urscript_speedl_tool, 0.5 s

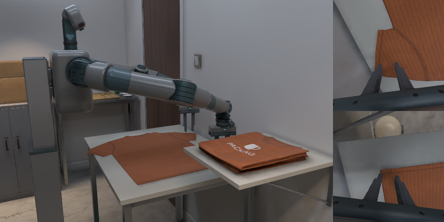R 273 570 1410, 0 100 0, -99 0 -17, 37. L 143 566 1892, 1 100 3, -99 1 -17, 37. Base. Camera 1411, 0 23 97, 100 1 0

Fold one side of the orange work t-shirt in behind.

speedl(in_tool([0.007, 0.004, 0.013, -0.01, 0.00, -0.35]), a=5) # right
rq_move(181) # right
speedl(in_tool([0.000, -0.011, 0.016, -0.01, 0.04, -0.38]), a=5) # left
rq_move(181) # left
set_base([0.000, 0.000, 0.000])
